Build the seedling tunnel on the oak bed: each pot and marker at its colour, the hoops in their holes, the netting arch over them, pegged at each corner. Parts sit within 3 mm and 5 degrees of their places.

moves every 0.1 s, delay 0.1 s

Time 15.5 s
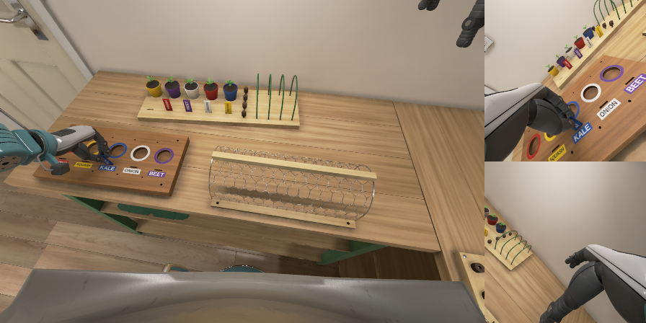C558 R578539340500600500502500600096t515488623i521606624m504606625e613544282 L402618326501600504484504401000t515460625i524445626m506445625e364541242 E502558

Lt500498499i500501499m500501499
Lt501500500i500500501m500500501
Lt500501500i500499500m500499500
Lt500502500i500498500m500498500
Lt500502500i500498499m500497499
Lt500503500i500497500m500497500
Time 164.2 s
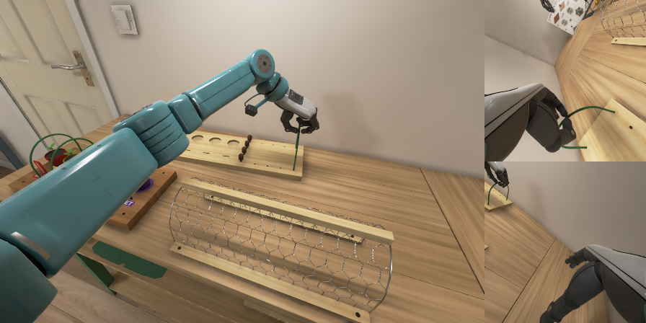C537 R610545275500600500545500589096t515488623i521606624m504606625e625549211 L539574379520593530405511529000t518464606i519444608m507456574e461544324 E527537

Lt500498500i501504499
Lt500502500i500501499
Lt500499498i500502498m500500499
Lt501497497i501504497m500500497
Lt501495498i501504498
Lm500500497
L500496500m500500497
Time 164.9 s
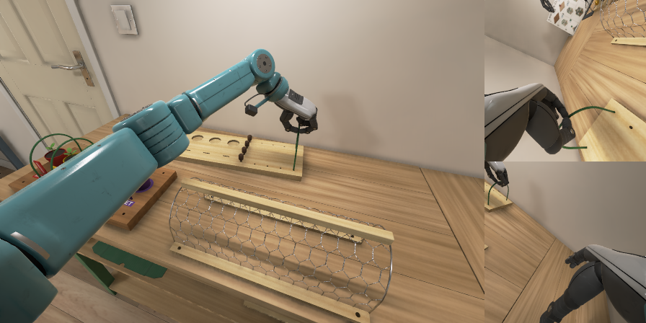C537 R610545275500600500545500589096t515488623i521606624m504606625e625549211 L539574379520593530405511529000t518463605i520448607m507456572e461544324 E527537

L500488500i500504499m500500497
L497482499t500496498m500500497
L490481496m500500497
L477483494t500495498i501505497m500500497e469496506
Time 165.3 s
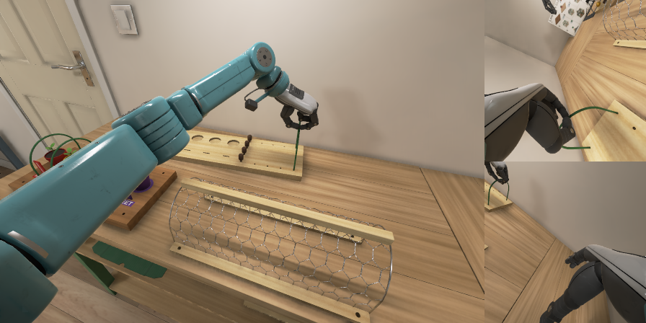C537 R610545275500600500545500589096t515488623i521606624m504606625e624549211 L539569379520593530405511529000t518463606i519449608m507456568e461542324 E527537

L463486490t500497499i501503498m500500497
L453488487
L449490485499501500500t501496498i501504497m500499498
L447491485m500499498
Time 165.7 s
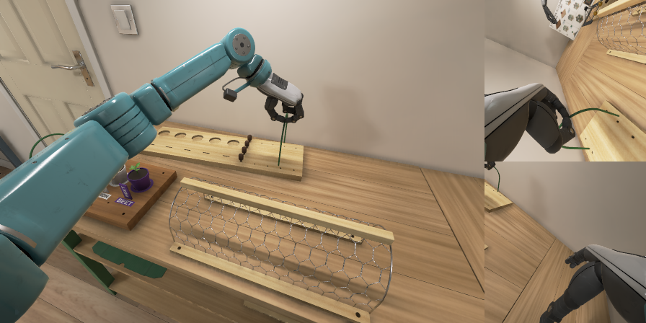C537 R610545275500600500545500589096t515488623i521606624m504606625e625549211 L525563375520593530405511529000t518462606i519449608m507456565e443542326 E527537

L447492485t500495498
L447492485500501500500e450501488
L447492485e452498485
L447492485499501501500i501505497
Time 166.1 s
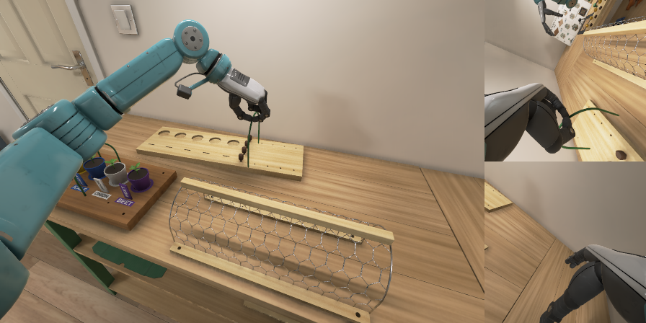C537 R610545275500600500545500589096t515488623i521606624m504606625e625549211 L503559368520593530405511530000t518462606i519448608m507455563e421544323 E527537

L447492485
L447492485
L447492485499501500500
L447492485
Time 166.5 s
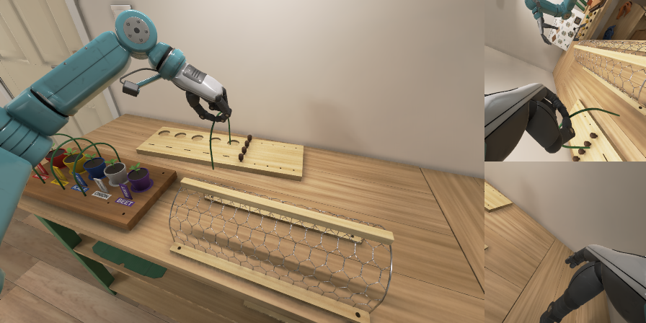C537 R610545275500600500545500589096t515488623i521606624m504606625e624549211 L480556362520593530405511530000t518462606i520448608m507455563e403543314 E527537

L447492486
L447492486500501501500
L448492485
L449493485499501501500
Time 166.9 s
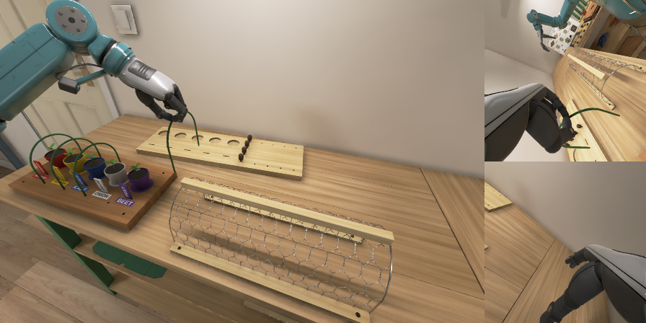C537 R610545275500600500545500589096t515488623i521606624m504606625e625549211 L457552355520593529406511531000t518462606i520448608m507455563e388542302 E527537

L450494486499501500500
L454496487
L459501488
L464507490500501501500
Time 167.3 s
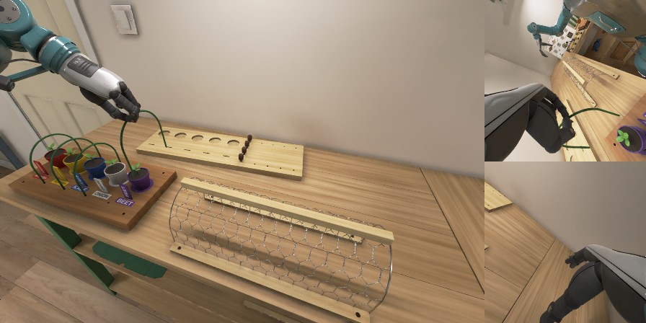C537 R610545275500600500545500589096t515488623i521606624m504606625e625549211 L436550349521594529406511532000t518462606i520448608m507455563e379539290 E527537

L469513492
L476519494e491499481
L482524495
L489525497
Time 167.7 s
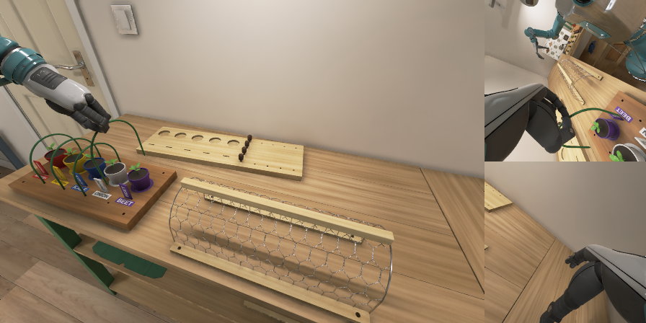C537 R610545275500600500545500589096t515488623i521606624m504606625e625549211 L423555345520594528406510533000t518462606i520448608m507455563e374537280 E527537

L494523498
L498516499
hold
L500501500
